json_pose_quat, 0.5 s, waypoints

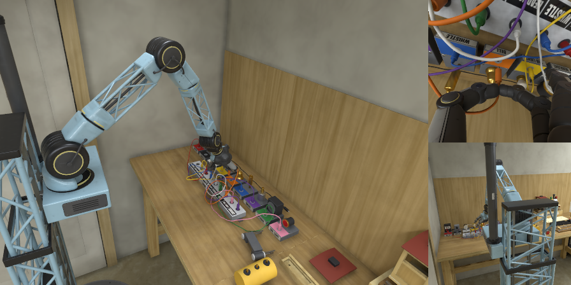R 816 123 116, 54 17 -83, -30 95 0, 0, tips 0 -11 159, 30 96 176, 0 6 161, -30 96 176. Base. Camera 112 -981 973, 42 77 -47, 89 -46 5
{"arm": {"position": [0.816, 0.123, 0.116], "rotation": [0.292, -0.144, 0.944, 0.046], "gripper": 0.000, "thumb": [0.000, -0.011, 0.159], "index": [0.030, 0.096, 0.176], "middle": [0.000, 0.006, 0.161], "ring": [-0.030, 0.096, 0.176]}, "base": [0.000, 0.000, 0.000]}

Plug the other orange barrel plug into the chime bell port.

{"arm": {"position": [0.828, 0.123, 0.099], "rotation": [0.294, -0.142, 0.944, 0.046], "thumb": [0.000, 0.006, 0.147], "index": [0.030, 0.087, 0.179], "middle": [0.000, -0.022, 0.140], "ring": [-0.030, 0.088, 0.179]}}
